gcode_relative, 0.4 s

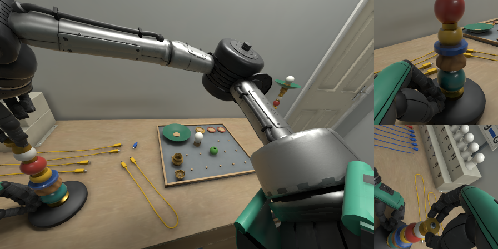R 526 45 257, -1 0 -100, 90 44 -1, 21, tips 14 29 124, 24 64 125, 6 65 125, -10 40 60, -21 40 54. L 529 93 40, -20 -58 -79, -73 63 -27, 0, tips 14 -42 124, 21 -51 126, 4 -52 125, -12 -49 120, -28 -53 109. Base. Head -41 24. Camera 171 -61 474, 58 -60 -55, -64 -76 15

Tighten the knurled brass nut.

T1 G91 G1 X1.2 Y0.3 Z-0.3 A-0.2 B-0.6 C-45.1 S6.3
T1 M100 (thumb) 0.9 -1.0 1.0
T1 M100 (index) 0.3 1.1 -0.1
T1 M100 (middle) 0.2 1.6 0.3
T1 M100 (ring) 0.1 0.9 -1.3
T1 M100 (little) -0.5 1.2 -2.2
